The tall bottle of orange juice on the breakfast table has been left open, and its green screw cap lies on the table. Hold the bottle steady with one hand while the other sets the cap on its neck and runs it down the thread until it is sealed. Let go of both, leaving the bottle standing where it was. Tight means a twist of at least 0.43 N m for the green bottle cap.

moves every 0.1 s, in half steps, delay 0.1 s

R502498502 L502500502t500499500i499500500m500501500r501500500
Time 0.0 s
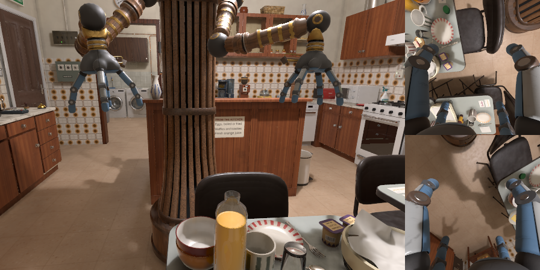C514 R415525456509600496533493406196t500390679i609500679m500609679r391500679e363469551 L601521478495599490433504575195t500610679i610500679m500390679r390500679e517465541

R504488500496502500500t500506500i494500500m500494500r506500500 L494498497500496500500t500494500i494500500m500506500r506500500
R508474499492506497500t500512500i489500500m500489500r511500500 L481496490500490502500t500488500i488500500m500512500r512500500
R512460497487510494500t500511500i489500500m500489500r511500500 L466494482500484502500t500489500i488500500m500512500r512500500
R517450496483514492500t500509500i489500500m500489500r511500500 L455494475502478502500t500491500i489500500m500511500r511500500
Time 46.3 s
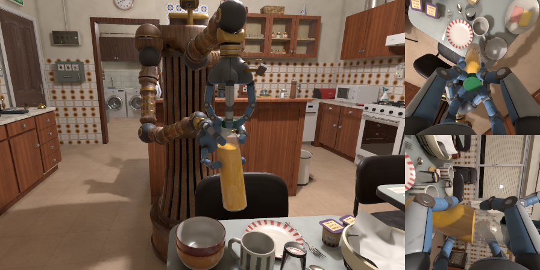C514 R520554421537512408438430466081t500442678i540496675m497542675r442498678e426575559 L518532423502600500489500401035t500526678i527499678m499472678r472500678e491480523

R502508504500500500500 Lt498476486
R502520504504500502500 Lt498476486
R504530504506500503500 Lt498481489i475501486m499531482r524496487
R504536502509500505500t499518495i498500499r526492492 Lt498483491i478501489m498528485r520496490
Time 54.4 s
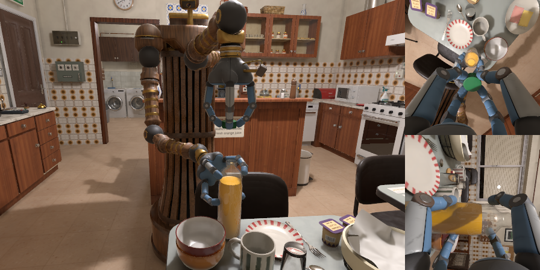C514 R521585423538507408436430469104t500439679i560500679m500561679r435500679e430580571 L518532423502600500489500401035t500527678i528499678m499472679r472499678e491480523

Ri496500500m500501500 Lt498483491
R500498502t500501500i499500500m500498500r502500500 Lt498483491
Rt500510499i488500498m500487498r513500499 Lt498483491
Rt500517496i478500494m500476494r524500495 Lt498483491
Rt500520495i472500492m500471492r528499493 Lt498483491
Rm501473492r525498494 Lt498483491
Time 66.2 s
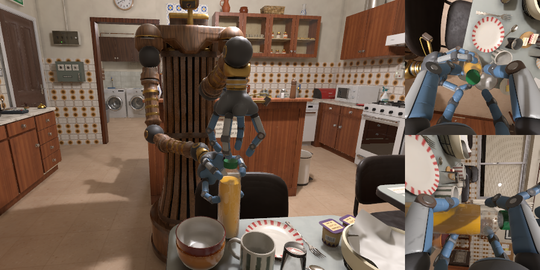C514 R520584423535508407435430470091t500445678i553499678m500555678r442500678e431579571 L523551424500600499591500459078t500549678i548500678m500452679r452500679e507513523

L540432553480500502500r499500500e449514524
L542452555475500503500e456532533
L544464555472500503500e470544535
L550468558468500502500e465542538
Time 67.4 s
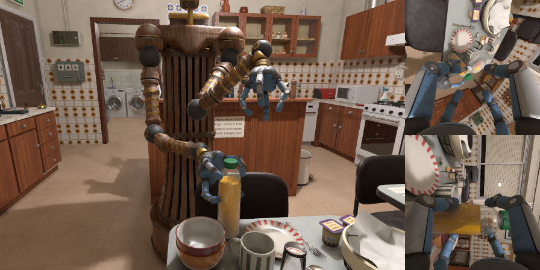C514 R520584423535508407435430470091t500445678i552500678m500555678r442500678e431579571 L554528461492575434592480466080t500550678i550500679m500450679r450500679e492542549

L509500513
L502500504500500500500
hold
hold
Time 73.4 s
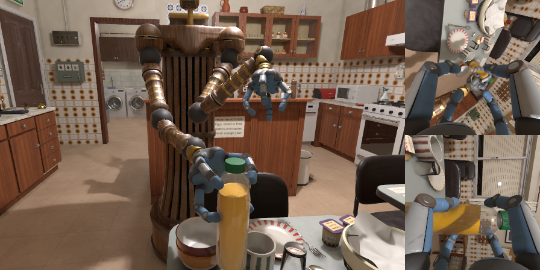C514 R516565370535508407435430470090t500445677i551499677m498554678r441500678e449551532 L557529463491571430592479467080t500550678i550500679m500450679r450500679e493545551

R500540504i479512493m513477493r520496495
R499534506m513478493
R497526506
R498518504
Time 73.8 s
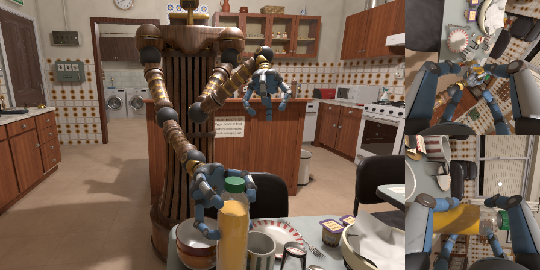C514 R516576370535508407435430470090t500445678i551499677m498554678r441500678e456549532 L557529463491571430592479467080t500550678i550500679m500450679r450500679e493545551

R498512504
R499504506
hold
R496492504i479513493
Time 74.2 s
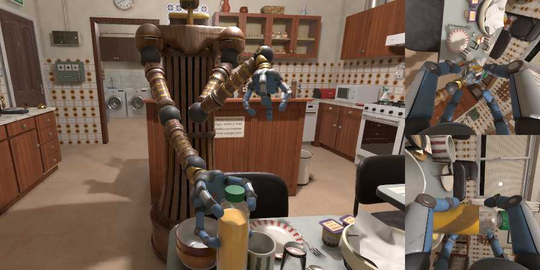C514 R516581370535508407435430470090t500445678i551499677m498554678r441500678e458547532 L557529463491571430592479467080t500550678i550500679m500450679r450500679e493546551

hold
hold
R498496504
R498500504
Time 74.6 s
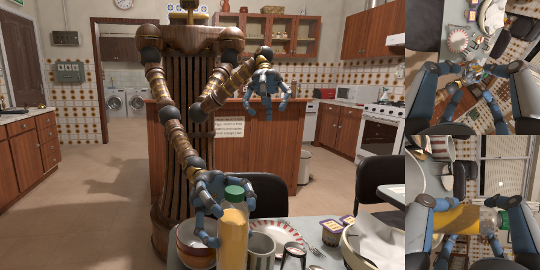C514 R516581370535508407435430470090t500445678i551499677m498554678r441500678e458547532 L557529463491571430592479467080t500550678i550500679m500450679r450500679e493545551

R497502506
R497502506
R497502506
R498502504
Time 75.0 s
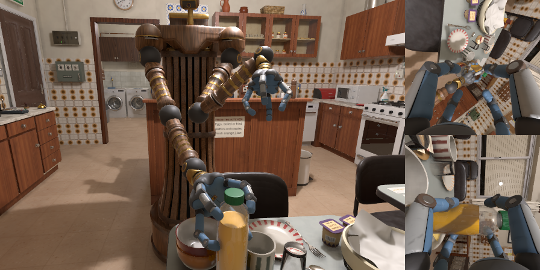C514 R516583370535508407435430470090t500445678i551499677m498554678r441500678e459546531 L557529463491571430592479467080t500550678i550500679m500450679r450500679e493545551

R498504504
R498502504i479514493m514478493r521495494
R497492506
hold
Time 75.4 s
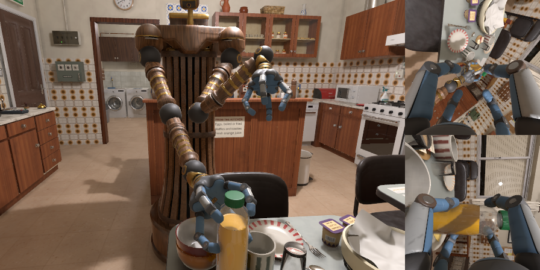C514 R516584370535507407435430470090t500445678i552499678m499554678r441500678e460544529 L557528463491571430592479467080t500550678i550500679m500450679r450500679e493545551

hold
hold
hold
hold
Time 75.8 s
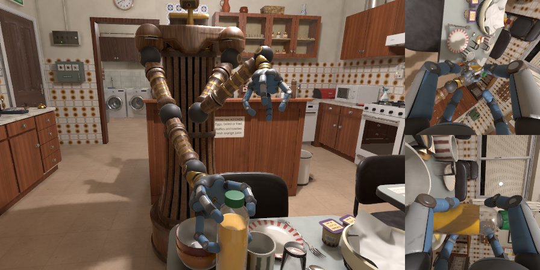C514 R516584370535508407435430470090t500445678i552499678m499554678r441500678e460545530 L557529463491571430592479467080t500550678i550500679m500450679r450500679e493545551

R498494504t500512497i480508494m507479494r518496496
Rt500505499i491504498m504491498r508498499
R497494506t500499500i500501500m501500500r500500501
Rt500499500i501501500m501501500r499500500
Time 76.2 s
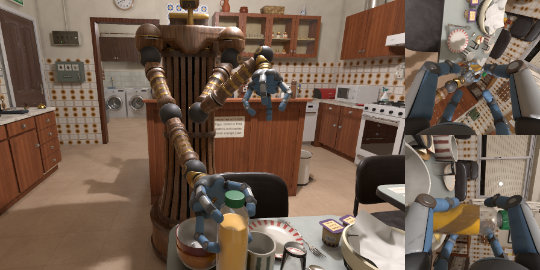C514 R516584370535508407435430470090t500445678i552498678m498554678r441500678e460544530 L557528463491571430592479467080t500550678i550500679m500450679r450500679e493545551

Rt500499500i502501500m501502500r499500500
Rt500499500i502502500m502502500r499499499
Rt500497500i504502500m502503500r498499499
Rt500490500i515502500m503511500r491498500
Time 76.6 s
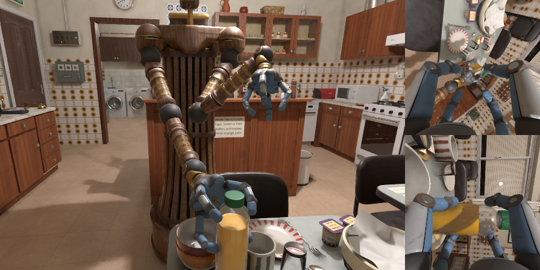C514 R516583370535508407435430470096t500442678i554497678m497557678r437501678e460545530 L557528463491571430592479467080t500550678i550500679m500450679r450500679e493545551

Rt500482500i523502500m503519500r484498500
Rt500486500i516501500m502517500r483498500
Rt500494500i508501500m500508500r493500500
Ri501500500m500501500r502500500
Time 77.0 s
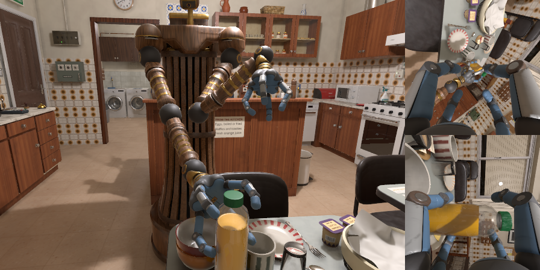C514 R516584370535508407435430470123t500429678i571500678m500570679r426500678e460545530 L557528463491571430592479467080t500550678i550500679m500450679r450500679e493545551

Rt500499501i502500501m500500501r504501501
R493494511t500498501m500501501r502500501
R487490523t500499500i501500500m500501500r501500500
R480486536t500496500i504500500m500504500r497500500
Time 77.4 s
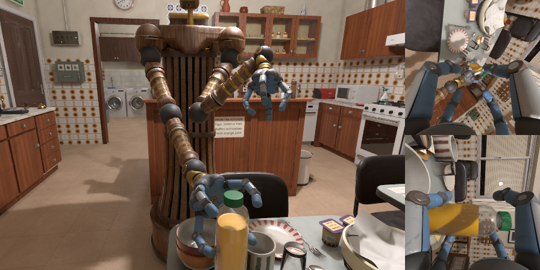C514 R516583370535508407435430470132t500425679i576500679m500576679r424500679e459546531 L557529463491571430592479467080t500550678i550500679m500450679r450500679e493545551

R477480546t500498500i501500500m500501500r499500500
R474474553t500494500i506500500m500505500r494500500
R469468559t500496500i504500500
R467466559504500502500e435546541
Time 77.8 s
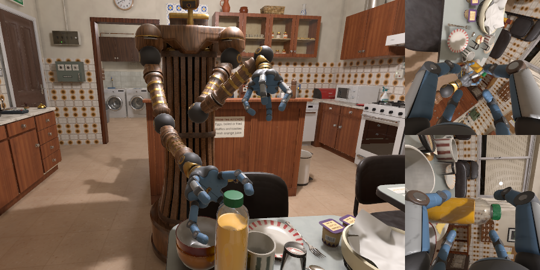C514 R512580379535508407435430470137t500421679i578500679m500578679r422500679e448560541 L557528463491571430592479467080t500550678i550500679m500450679r450500679e493545551

R468464555509500505500e444534534
R470462551515500506500 L500498502
R466460551517500506500
R462454550519498506500
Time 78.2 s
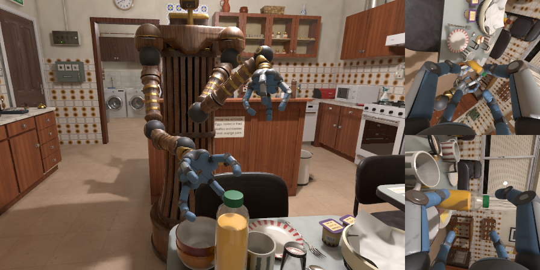C514 R505573391534517407437431465143t500418679i581500679m500581679r418500679e434569550 L557528463491571430592479467080t500550678i550500679m500450679r450500679e493545551

R461452546521498508500
R461452540519500508500
R464458534517500506500
R469464525513500506500
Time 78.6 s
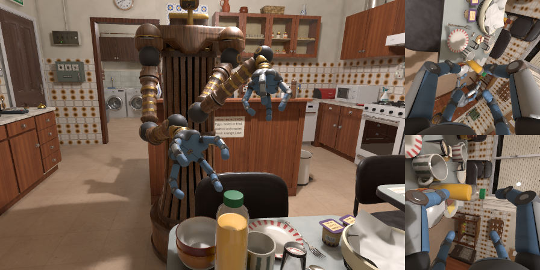C514 R498565401534530411441433455143t500418679i581500679m500581679r418500679e428572554 L557528463491571430592479467080t500550678i550500679m500450679r450500679e493545551

R476470515509500505500
R483478510508500503500
hold
hold
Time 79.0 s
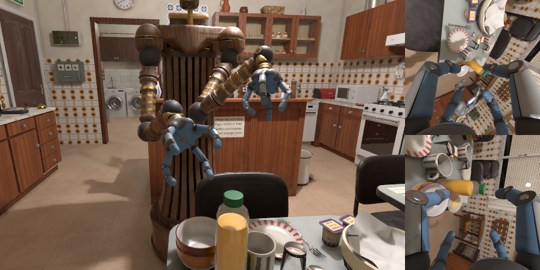C514 R492559407533540414443436448143t500418679i581500679m500581679r418500679e426572553 L557528463491571430592479467080t500550678i550500679m500450679r450500679e493545551

hold
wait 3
R500500500
hold
hold
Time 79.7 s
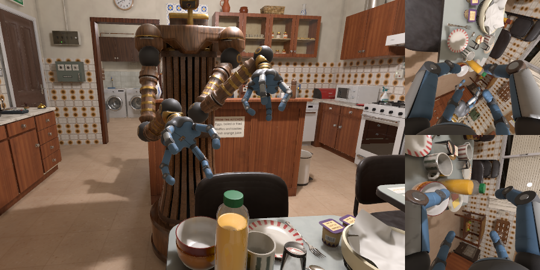C514 R492559406532541415443436448143t500418679i581500679m500581679r418500679e426571553 L556528463491571430592479467080t500550678i550500679m500450679r450500679e493545551

R502498502
hold
hold
hold
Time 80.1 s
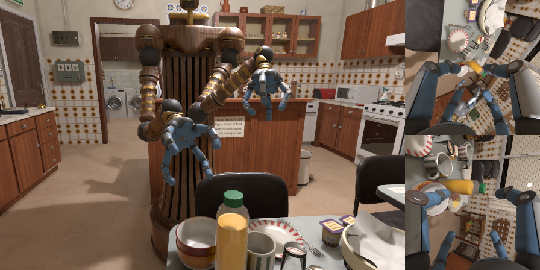C514 R492559406532541415443436448143t500418679i581500679m500581679r418500679e426571552 L557528463491571430592479467080t500550678i550500679m500450679r450500679e493545551

hold
hold
hold
hold
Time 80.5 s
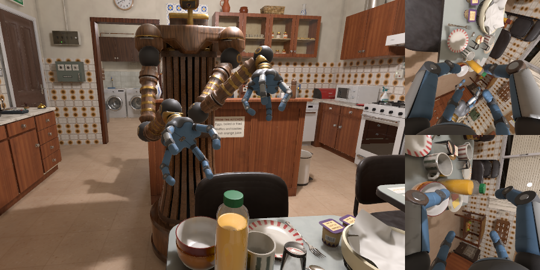C514 R492559406532541415443436448143t500418679i581500679m500581679r418500679e426571552 L557528463491571430592479467080t500550678i550500679m500450679r450500679e493545551

done
